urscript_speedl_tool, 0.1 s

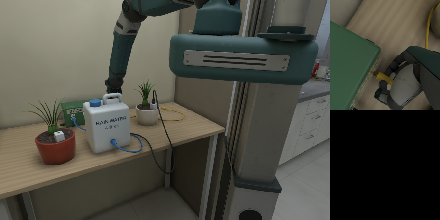R -319 428 990, -72 69 -4, 61 67 42, 2, tips 18 35 106, 18 59 107, 7 46 62. Base. Camera 466, 1 35 94, 100 -4 0

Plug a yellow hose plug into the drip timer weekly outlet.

speedl(in_tool([0.019, -0.004, 0.004, 0.00, 0.00, 0.00]), a=5)
rq_move(255)
set_thumb([0.000, 0.026, -0.021])
set_index([0.005, -0.020, -0.020])
set_middle([0.000, 0.000, 0.000])
set_base([0.000, 0.000, 0.00])
